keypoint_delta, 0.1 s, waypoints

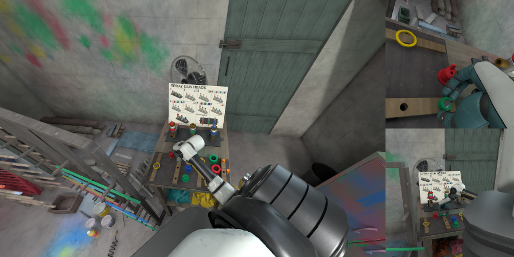R -79 699 444, 1 100 0, -79 1 61, 24, tips 15 27 125, 24 66 126, 6 66 125, -10 40 66, -22 39 60. Base. Head -40 45. Camera 1538, 0 71 70, 100 0 0

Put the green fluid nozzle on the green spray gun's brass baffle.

R500500500494500505507499495t500507500i500495500m500495500r500501498l500500499 B500500500 E503500
